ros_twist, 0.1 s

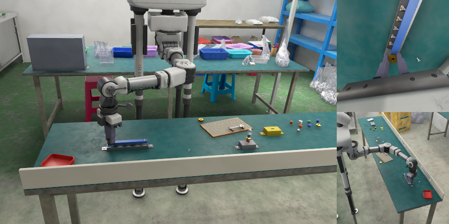R 760 -307 903, 1 -1 -100, 84 54 0, 23. Base. Camera 1729 -234 1502, -88 15 -44, 15 99 4

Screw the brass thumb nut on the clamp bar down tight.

twist: {linear: {x: 0.001, y: 0.005, z: 0.000}, angular: {x: -0.01, y: -0.01, z: -0.03}}
gripper: {position: 0.034}
cmd_vel: {linear: {x: 0.000, y: 0.000}, angular: {z: 0.00}}
